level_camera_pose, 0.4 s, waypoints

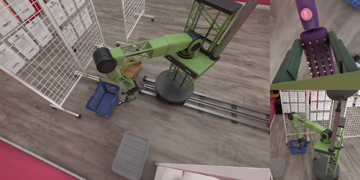R -129 1236 582, -31 94 -15, -44 0 90, 51. Camera 1636, -3 87 50, 100 4 0
R468809396469594485456500590051

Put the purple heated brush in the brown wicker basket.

R455809435466594493480500598040
